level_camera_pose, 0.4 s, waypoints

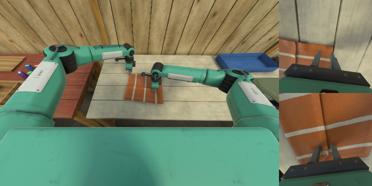R 112 619 422, 1 100 1, 12 -1 99, 36. L -76 589 576, 0 100 0, 10 0 100, 32. Base. Head 0 58. Camera 1439, 0 85 53, 100 0 0
R528655356501600501512499599036 L481647394500600500510500600032 B500500500 E500500

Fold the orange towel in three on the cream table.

R528656356
